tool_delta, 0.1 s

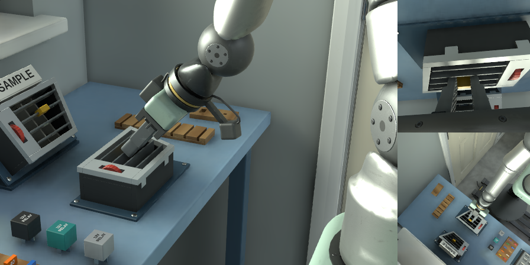R -90 419 893, -59 77 24, -38 0 -93, 19. Base. Camera 487, 1 41 91, 100 -2 0

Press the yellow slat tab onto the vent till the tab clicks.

R499500499500500500481 B500500500
